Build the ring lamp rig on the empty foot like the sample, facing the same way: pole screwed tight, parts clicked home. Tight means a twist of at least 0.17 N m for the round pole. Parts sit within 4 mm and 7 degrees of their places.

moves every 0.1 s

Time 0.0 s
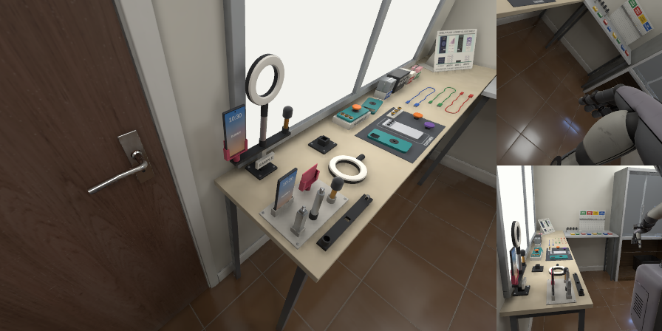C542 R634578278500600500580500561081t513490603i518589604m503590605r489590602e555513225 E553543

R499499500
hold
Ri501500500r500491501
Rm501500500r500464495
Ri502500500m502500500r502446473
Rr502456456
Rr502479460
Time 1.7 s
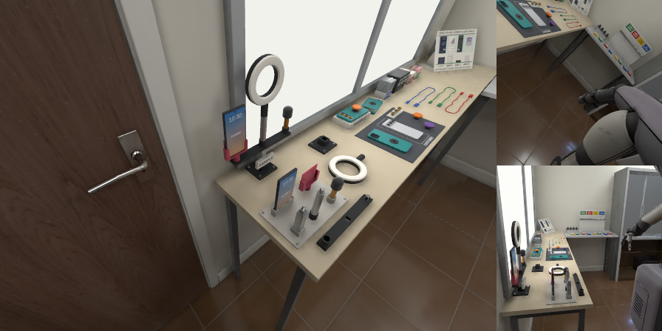C542 R628584294502599516573487568081t513489603i520589604m505590605r491533555e558515226 E553543

R467512565522493496500e519511500
R462508565523497496500
R458504560523501497500
R456500552521506498500e525515496
R455496540517510499500e527517494
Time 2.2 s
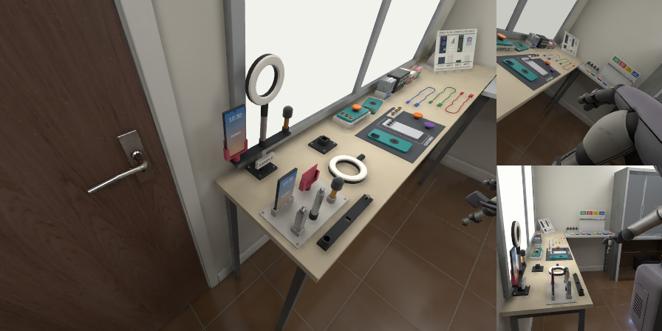C542 R612586321507588547571463560081t513489603i520589604m505590605r491533555e566520226 E553543

R456494526512515501500e527518493
R457494512505517504500e526519492
R457493499499518506500e524519492
R458493486492517507500e522518492
R458493475487514508500e520518491
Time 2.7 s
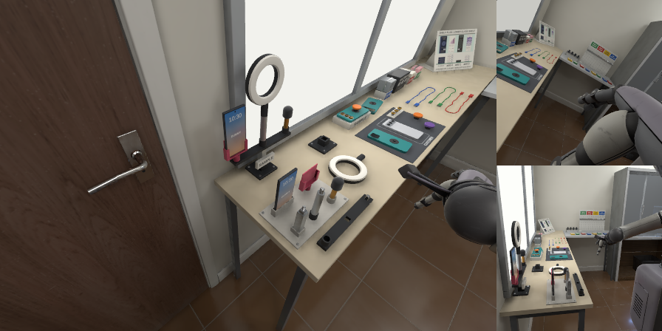C542 R594584323513588546585467540081t513489603i520589604m505590605r491533555e577528223 E553543

R459493467482511509500e519517491
R461491461480508509500e517517490
R464490457478505508500e515515491
R469489456478502508500e513514491
R474488457480500507500e511512492
